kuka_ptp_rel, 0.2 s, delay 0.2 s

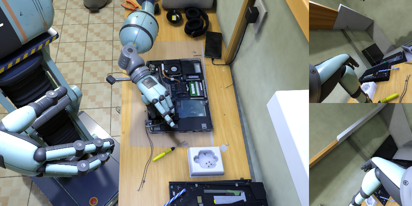R joints 63 36 -30 126 -118 72 -74, 506 -37 492, 7 94 -32, 99 -10 -8, 96, tips 15 -12 123, 21 106 124, 4 106 125, -13 107 122. L joints 14 63 -50 138 -25 -54 80, 473 199 144, 60 -13 -79, -77 14 -62, 71, tips 15 12 123, 15 -106 124, 6 -43 74, -10 -40 66. Torso joints 486. Camera 707 -103 814, -36 41 -84, 74 67 1

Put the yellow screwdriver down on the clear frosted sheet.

END
